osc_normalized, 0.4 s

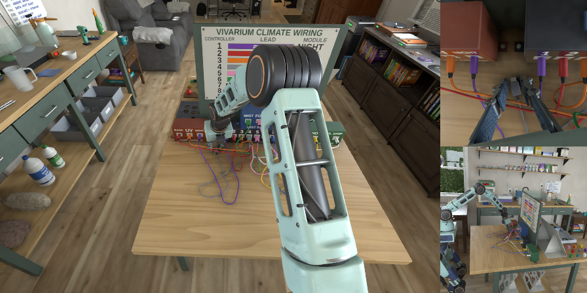R 662 187 24, 36 11 -93, 29 -96 0, 28. Base. Camera 2 138 669, 72 3 -70, 4 -100 0

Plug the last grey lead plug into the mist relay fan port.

[-0.058, -0.020, -0.002, 0.000, 0.000, 0.000, 0.60, 0.000, 0.000, 0.000]
